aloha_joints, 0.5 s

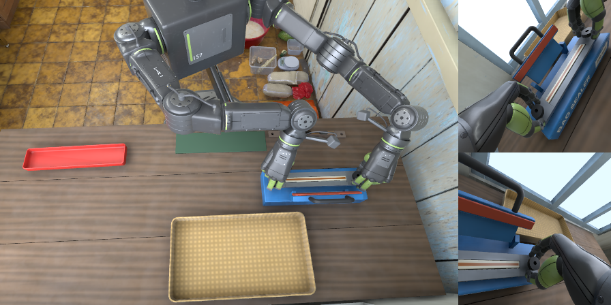R joints 99 -1 -97 65 -112 105 -64, 570 -15 90, 0 0 -100, 58 -81 0, 29, tips 15 24 125, 24 67 126, 5 69 126, -10 43 56, -22 42 51. L joints 83 20 -49 33 80 -78 -47, 684 207 90, 0 0 -100, -60 80 -1, 29, tips 17 -23 125, 24 -67 126, 6 -65 125, -10 -43 56, -22 -42 51. Torso joints 234. Base. Camera 723 -276 869, -35 20 -92, 48 88 1
[1.446, 0.348, -0.853, 0.578, 1.394, -1.357, -0.814, 0.30, 0.017, -0.023, 0.125, 0.024, -0.067, 0.126, 0.006, -0.065, 0.125, -0.010, -0.043, 0.056, -0.022, -0.042, 0.051, 1.724, -0.009, -1.698, 1.143, -1.951, 1.828, -1.113, 0.30, 0.015, 0.024, 0.125, 0.024, 0.067, 0.126, 0.005, 0.069, 0.126, -0.010, 0.043, 0.056, -0.022, 0.042, 0.051, 0.234, 0.000, 0.000, 0.000]

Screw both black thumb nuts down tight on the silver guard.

[1.340, 0.495, -0.942, 1.069, 1.059, -1.254, 0.101, 0.42, 0.015, -0.019, 0.125, 0.024, -0.075, 0.125, 0.006, -0.075, 0.125, -0.010, -0.040, 0.065, -0.021, -0.039, 0.056, 1.750, 0.259, -1.706, 1.514, -2.044, 1.436, -1.619, 0.43, 0.015, 0.019, 0.124, 0.024, 0.075, 0.125, 0.007, 0.075, 0.125, -0.010, 0.040, 0.064, -0.021, 0.040, 0.057, 0.234, 0.000, 0.000, 0.000]
